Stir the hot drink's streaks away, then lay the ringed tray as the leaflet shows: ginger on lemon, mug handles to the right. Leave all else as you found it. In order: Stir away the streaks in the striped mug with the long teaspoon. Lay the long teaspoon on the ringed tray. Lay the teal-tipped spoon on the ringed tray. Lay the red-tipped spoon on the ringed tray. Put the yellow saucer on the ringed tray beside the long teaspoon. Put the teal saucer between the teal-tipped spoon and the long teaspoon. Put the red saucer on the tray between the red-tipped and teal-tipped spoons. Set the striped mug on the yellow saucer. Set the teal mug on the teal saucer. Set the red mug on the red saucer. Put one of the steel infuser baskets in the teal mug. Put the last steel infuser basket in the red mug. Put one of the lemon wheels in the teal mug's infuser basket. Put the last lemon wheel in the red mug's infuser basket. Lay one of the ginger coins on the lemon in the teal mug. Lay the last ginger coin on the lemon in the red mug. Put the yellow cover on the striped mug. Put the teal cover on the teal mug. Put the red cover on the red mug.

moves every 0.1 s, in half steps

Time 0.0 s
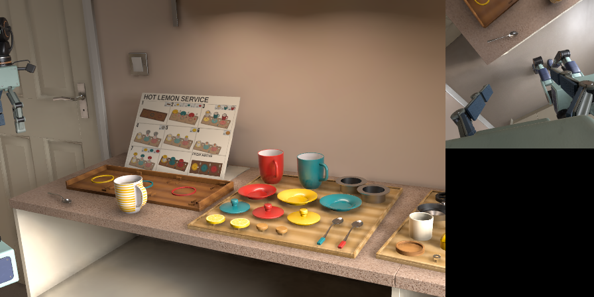C516 R341585646500600501566501425138e346504558

hold
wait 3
Re507500500
hold
hold
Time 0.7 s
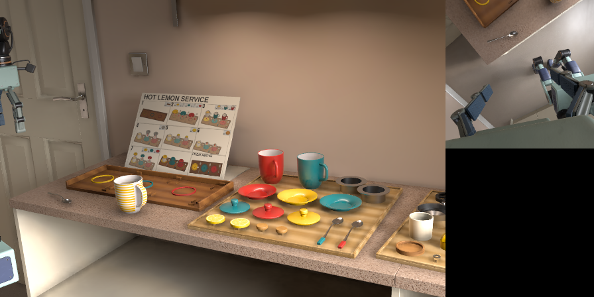C516 R341585646500600501566501425138e347504558

hold
hold
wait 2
B502497502
B506492506
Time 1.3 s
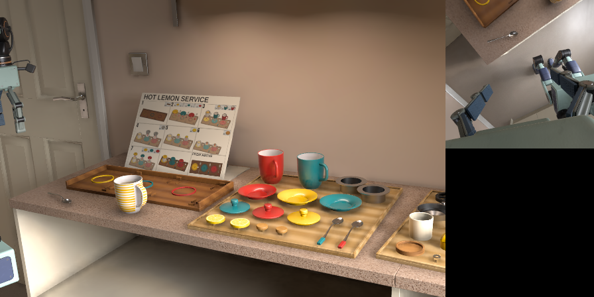C516 R341585646500600501566501425138e348504558

B509487509
B513483512
B516479515
B519476518
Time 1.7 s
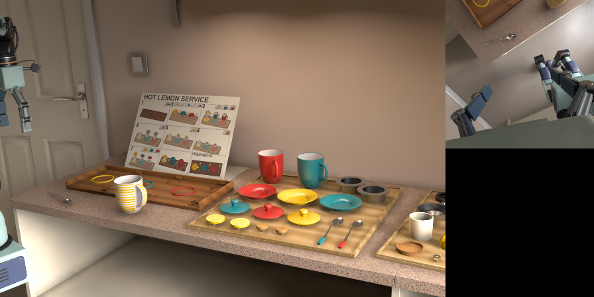C516 R346585644500600501569500428138e356504557

B521472520
B523469523
B525467524
B527466525
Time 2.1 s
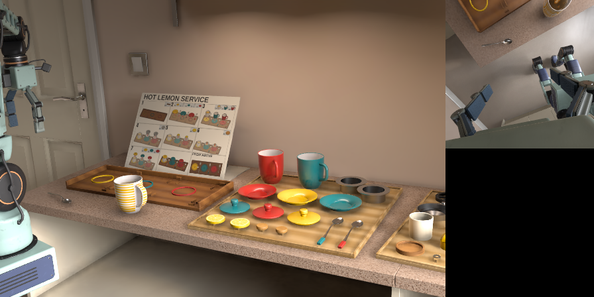C516 R355584641500600501574501432138e371504555

B528464527
B528463527
B528463527
B528464527
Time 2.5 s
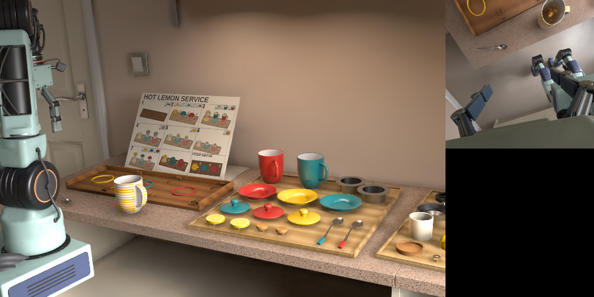C516 R367584639500600501579501439138e389504554

B527466526
B525468523
B523470522
B521472521
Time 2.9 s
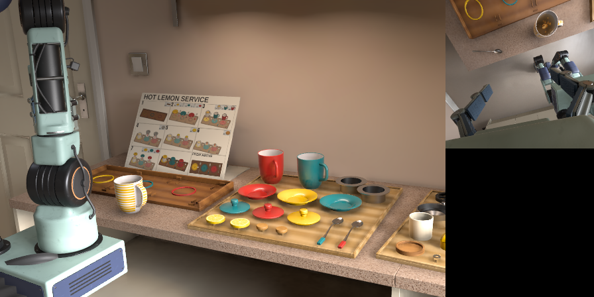C516 R378585638500600501583501445138e406504555

B518476517
B515479514
B512483512
B509488509
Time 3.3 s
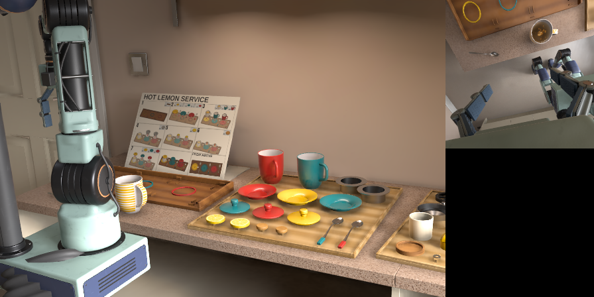C516 R385584637500600501586501449138e417504555

B506493506
hold
hold
hold
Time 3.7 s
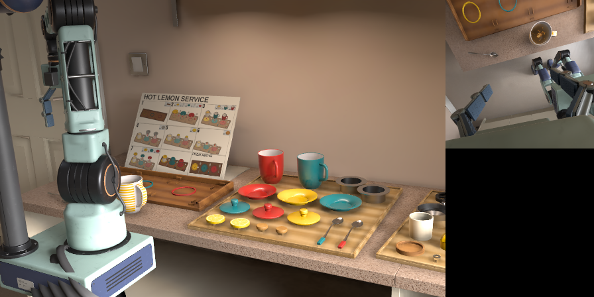C516 R386585637500600501586501450138e419504556

R495510507500510500496
R488520519499520498486
R477534532499534498500
R469546541500548500481
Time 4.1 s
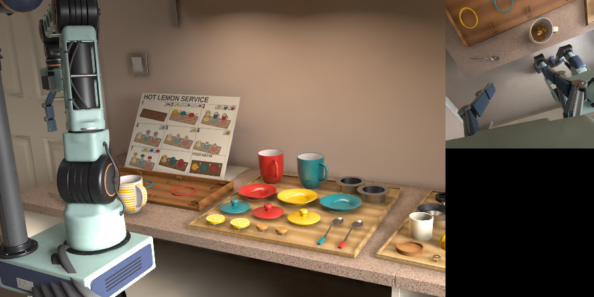C516 R383589641501600500578500437123e419505562

R465552548500554500500
R465554548500556500484
R464554549502558499500
R464554549503556501484
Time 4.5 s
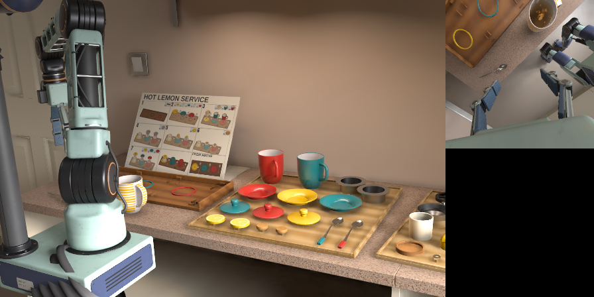C516 R376600652501600499545499411102e418511578

R462554550503556501500
R465554551502558499484
R464554549503558501500
R464556549503558501485
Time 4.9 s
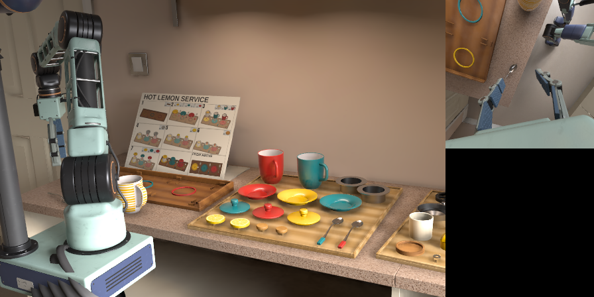C516 R368612663501600499503499400081e412518592

R464554549503556501500
R464552549503556501485
R464554549502558499500
R464554549500558500484
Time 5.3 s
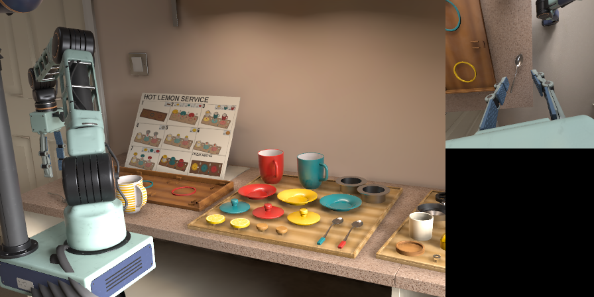C516 R360624674501600499461500408060e404528603

R464554549503556501500
R467552547503554501490
R473546537503542501500
R483540526503528501500
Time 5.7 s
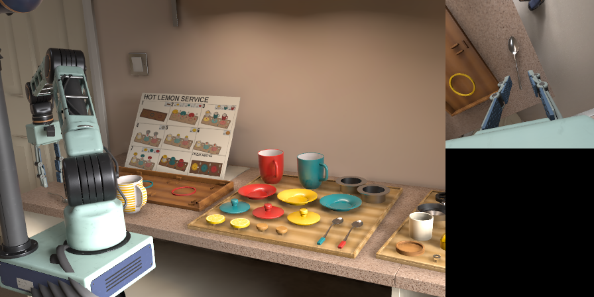C516 R353636683500600499429500430045e395541611

R491524512503516501500
R498512504
R500502500e494498497
Re494498497
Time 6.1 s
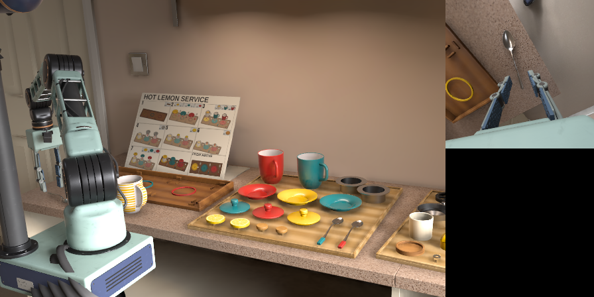C516 R352639685500600500424500435045e393543612

hold
hold
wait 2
R502502499500500500475
R503506501
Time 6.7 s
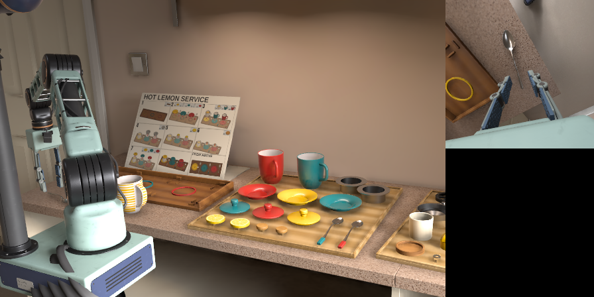C516 R352639685500600500424500435043e393543612

R505510501
R505512501500502500500
R504510500e495502499
R504510500e492502498
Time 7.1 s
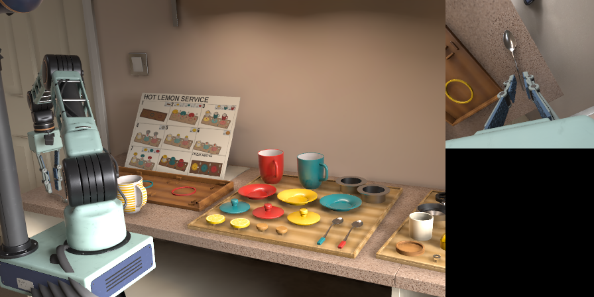C516 R353641685500600500424500435020e392543612

R502510499e490502499
R500512500e493502500
R498512501e495504503
R500512500e498506504
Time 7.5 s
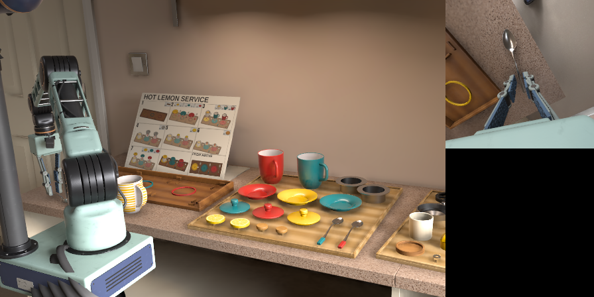C516 R353644685500600500424500435020e391544612

R500512500e499504503
R502512499e499504503
R500512500e499504503
R500512500e496504500
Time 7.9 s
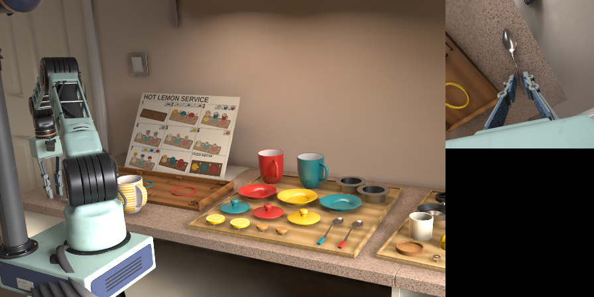C516 R353646685500600500424500435020e391545613

R500500500
hold
hold
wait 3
R500500500500500500480
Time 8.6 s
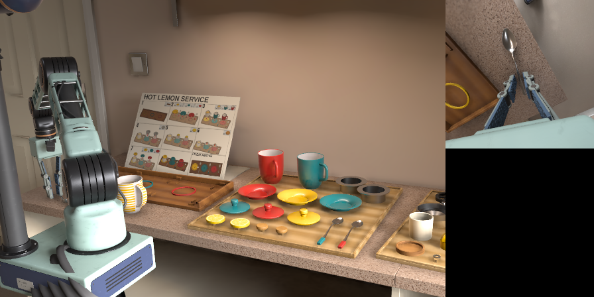C516 R353646685500600500424500435020e391544612

hold
hold
hold
hold
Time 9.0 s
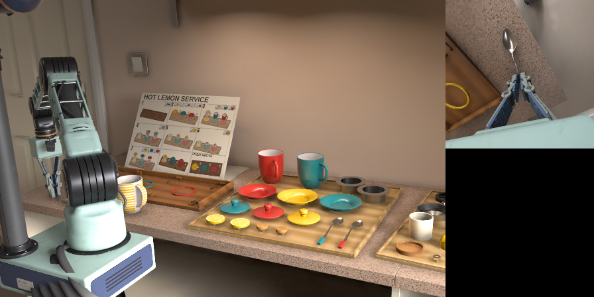C516 R353646685500600500424500435005e391544612

hold
hold
hold
R500482500
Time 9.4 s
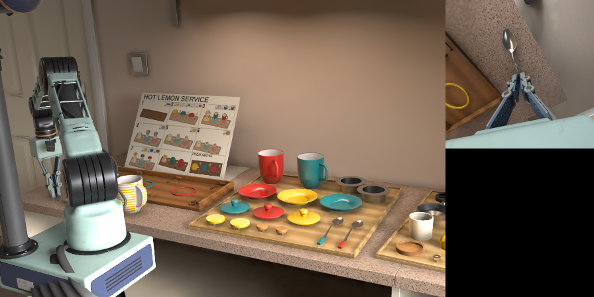C516 R353646685500600500424500435005e391544612

R502462499
R509434495502498503500
R519414489507496508500
R536404482514492513500
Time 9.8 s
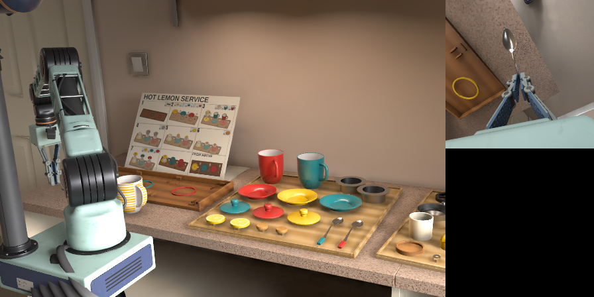C516 R355633684497600503425500434005e394536607

R548412472517488518500
R559424466520486523500
R565434465522486526500
R567446464522486526500
